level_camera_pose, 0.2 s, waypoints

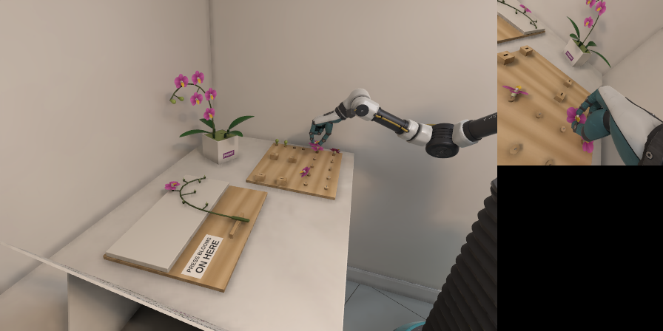R 286 434 1056, -12 99 5, -93 -13 34, 5, tips 15 33 124, 16 61 125, 7 44 68, -10 41 61, -21 40 55. Base. Camera 1333, 1 46 89, 100 -2 0
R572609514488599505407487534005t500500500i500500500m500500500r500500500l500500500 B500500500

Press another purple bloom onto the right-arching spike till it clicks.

R571609514488599505407487534000t500503499i501495499 B519497525
